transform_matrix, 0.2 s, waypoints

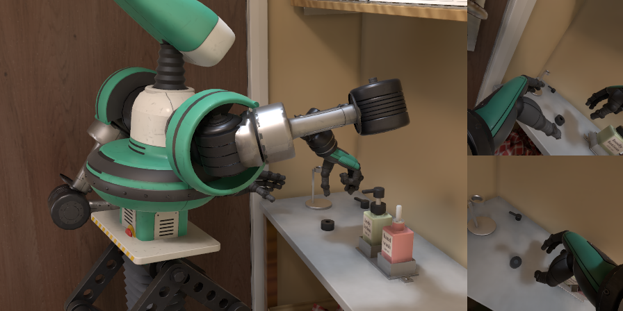R 486 -22 128, 1 11 -99, 98 -19 -1, 48, tips 15 15 124, 24 78 125, 6 79 125, -10 40 66, -21 39 60. L 394 127 107, 66 -69 -30, -75 -65 -14, 96, tips 15 12 123, 21 -106 124, 4 -106 125, -13 -107 122, -28 -104 102. Base. Camera -474 -1121 652, 49 83 -28, 86 -51 -3
right matrix: 0.185 0.983 0.011 0.486 0.976 -0.185 0.113 -0.022 0.113 -0.010 -0.994 0.128; gripper: 0.048; thumb: 0.015 0.015 0.124; index: 0.024 0.078 0.125; middle: 0.006 0.079 0.125; ring: -0.010 0.040 0.066; little: -0.021 0.039 0.060
left matrix: 0.097 -0.747 0.658 0.394 -0.315 -0.650 -0.692 0.127 0.944 -0.140 -0.298 0.107; gripper: 0.096; thumb: 0.015 0.012 0.123; index: 0.021 -0.106 0.124; middle: 0.004 -0.106 0.125; ring: -0.013 -0.107 0.122; little: -0.028 -0.104 0.102
base: 0.000 0.000 0.000

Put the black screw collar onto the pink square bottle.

right matrix: 0.177 0.984 0.006 0.493 0.982 -0.177 0.067 0.009 0.067 -0.006 -0.998 0.088; index: 0.024 0.079 0.125; middle: 0.006 0.078 0.125; little: -0.022 0.039 0.059
left matrix: 0.096 -0.748 0.657 0.395 -0.315 -0.649 -0.692 0.127 0.944 -0.140 -0.298 0.107
base: -0.001 0.000 0.000
